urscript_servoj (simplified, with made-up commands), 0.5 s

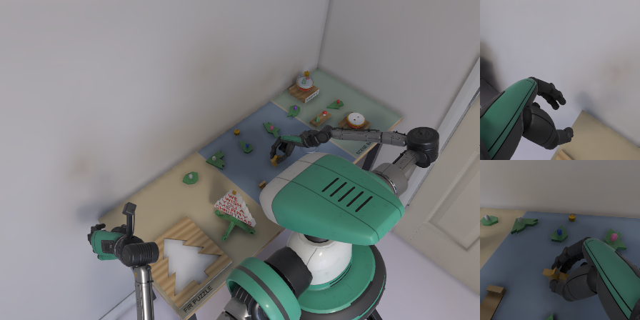R joints 73 97 -80 119 105 -22 25, 478 -298 36, 6 61 -79, 100 -9 0, 12, tips 15 33 125, 24 61 125, 6 59 126, -10 40 66, -22 39 60. L joints -28 76 72 134 66 -77 100, 482 369 283, 58 -41 -70, -58 -81 0, 40, tips 15 -19 124, 24 -74 125, 7 -74 125, -10 -40 66, -21 -39 60. Torso joints 173. Base. Camera -139 472 1235, 46 -43 -78, -68 -73 0
right: servoj([1.2691, 1.6991, -1.4039, 2.0806, 1.8411, -0.3830, 0.4312])
right: rq_move(223)
right: set_thumb([0.015, 0.033, 0.125])
right: set_index([0.024, 0.061, 0.125])
right: set_middle([0.006, 0.059, 0.126])
right: set_ring([-0.010, 0.040, 0.066])
right: set_little([-0.022, 0.039, 0.060])
left: servoj([-0.4948, 1.3315, 1.2517, 2.3335, 1.1473, -1.3410, 1.7465])
left: rq_move(149)
left: set_thumb([0.015, -0.019, 0.124])
left: set_index([0.024, -0.074, 0.125])
left: set_middle([0.007, -0.074, 0.125])
left: set_ring([-0.010, -0.040, 0.066])
left: set_little([-0.021, -0.039, 0.060])
set_torso([0.173])
set_base([0.000, 0.000, 0.0000])

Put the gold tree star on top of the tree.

right: servoj([1.2652, 1.6952, -1.4044, 2.0811, 1.8282, -0.3774, 0.4420])
right: rq_move(255)
right: set_thumb([0.017, 0.051, 0.119])
right: set_index([0.022, 0.052, 0.123])
right: set_middle([0.006, 0.049, 0.122])
right: set_ring([-0.010, 0.040, 0.063])
right: set_little([-0.021, 0.039, 0.058])
left: rq_move(150)
left: set_thumb([0.015, -0.019, 0.125])
left: set_index([0.024, -0.075, 0.125])
set_base([0.000, 0.000, 0.0002])
